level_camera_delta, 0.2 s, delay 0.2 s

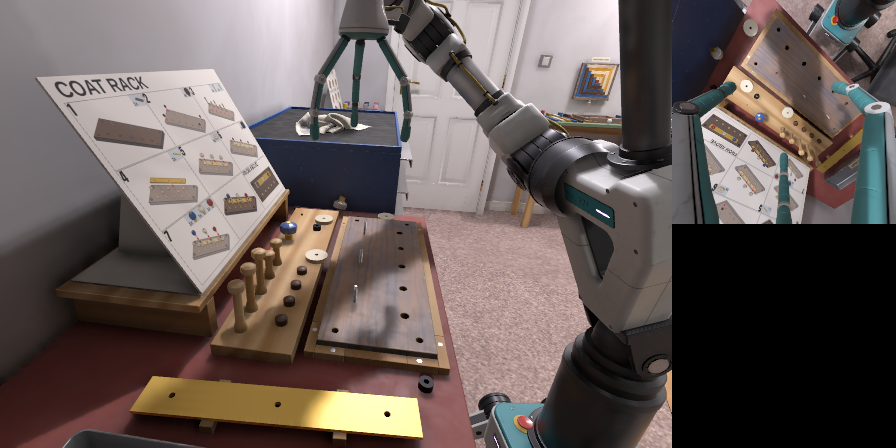R 43 113 641, 0 100 0, 3 0 -100, 158, tips 0 -85 200, 74 43 200, -74 43 200. Base. Camera 362, 1 42 91, 100 -3 0

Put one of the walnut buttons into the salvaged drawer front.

R470561464500487501468t500518500i485491500m515491500 B500500500
